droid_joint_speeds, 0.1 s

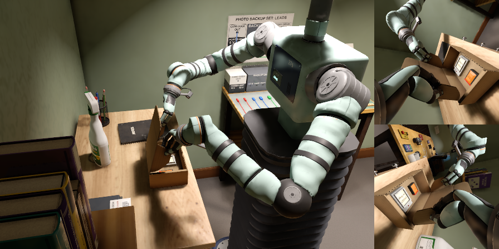R joints 37 43 -39 111 -140 63 125, 473 -89 146, 51 5 -86, 8 99 11, 0, tips 12 35 102, 17 44 103, 3 46 104. L joints 37 41 -39 112 72 -64 -18, 470 78 146, 51 -4 -86, -10 99 -11, 0, tips 12 -35 102, 17 -44 103, 4 -47 104. Torso joints 425. Base. Camera 549 881 773, -15 -83 -54, -98 17 1

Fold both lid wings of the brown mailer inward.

[-0.63, -0.02, 0.07, 0.35, -0.46, -0.65, -0.07, 1.00, 0.000, 0.000, 0.000, 0.000, -0.017, -0.013, 0.000, 0.000, 0.000, -0.69, -0.02, 0.09, 0.34, -0.86, 0.79, -0.65, 1.00, 0.000, 0.000, 0.000, 0.000, 0.000, 0.000, 0.000, 0.000, 0.000, 0.000, 0.000, 0.000, 0.00]
